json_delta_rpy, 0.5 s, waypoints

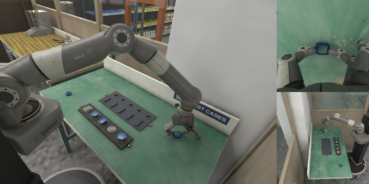R 412 -578 17, 0 0 -100, 41 -91 0, 36, tips 0 -32 158, 30 112 167, 0 27 160, -30 112 167. Base. Camera -180 -493 685, 78 22 -58, 31 -95 6

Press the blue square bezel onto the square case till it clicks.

{"arm": {"position": {"x": 1.1, "y": 89.8, "z": 41.1}, "rotation": {"roll": 0.1, "pitch": 0.1, "yaw": 6.5}, "grip": 0.14, "thumb": {"thumb_x": 0.0, "thumb_y": 2.2, "thumb_z": -0.9}, "index": {"index_x": 0.0, "index_y": -0.9, "index_z": 0.7}, "middle": {"middle_x": 0.0, "middle_y": -2.6, "middle_z": -1.2}, "ring": {"ring_x": 0.0, "ring_y": -0.7, "ring_z": 0.6}}, "base": {"forward": 0.1, "left": 0.0, "turn_left": 0.0}}
